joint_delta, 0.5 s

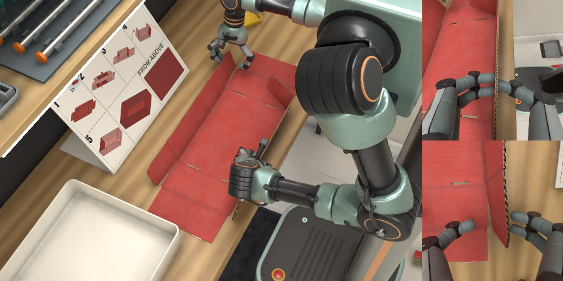R joints 14 2 69 13 -84 -3, 487 -213 40, 0 19 -98, 100 1 0, 53, tips 0 -35 133, 12 34 133, -12 34 133. L joints -31 -2 103 45 -68 -21, 262 72 55, 17 -67 -73, -98 -1 -21, 0, tips 0 11 128, 12 -4 130, -12 -4 130. Torso joints 889. Base. Camera -25 732 1202, 31 -48 -82, -88 -47 -5

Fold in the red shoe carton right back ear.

R381521629590489499501t500500500i500500500m500500500 L506501486501504495500t500488492i500511494m500512493 B500500500
